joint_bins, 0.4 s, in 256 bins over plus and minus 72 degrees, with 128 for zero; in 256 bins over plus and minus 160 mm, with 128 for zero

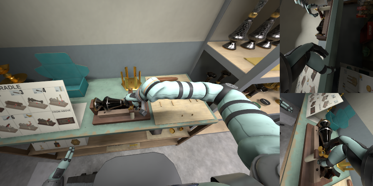R joints 67 43 -62 125 76 -81 63, 391 1 956, 0 0 -100, 59 81 0, 42, tips 13 12 104, 17 66 105, 3 67 105. L joints 13 72 -100 103 -59 -108 146, 245 370 758, 84 22 -50, -52 59 -61, 44, tips 13 -10 104, 17 -67 105, 3 -67 105. Torso joints 262. Base. Head -6 44. Camera 127 -7 1384, 63 -8 -77, -11 -99 1

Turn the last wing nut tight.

132 123 130 109 140 139 96 132 128 128 128 128 128 128 128 128 128 128 128 128 128 128 128 128 140 128 128 128 128 128 128 128 128 128 128 128 128 128 128 128
